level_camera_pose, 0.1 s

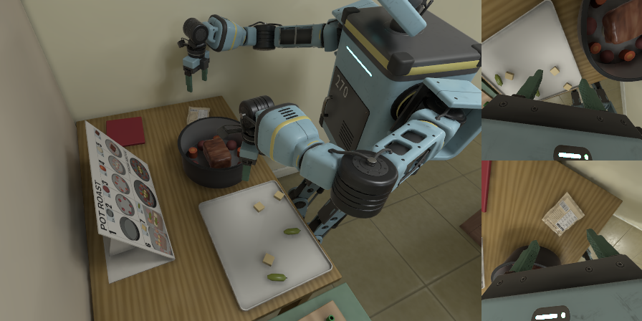R -125 630 1016, 0 100 0, 48 0 88, 92. L 76 631 572, 0 100 0, 24 0 97, 71. Base. Camera 808, 6 72 69, 100 -8 0
R469658504500600500548500588092 L519658393500600500524500597071 B500500500

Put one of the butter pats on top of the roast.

L520660389501600499525500597042
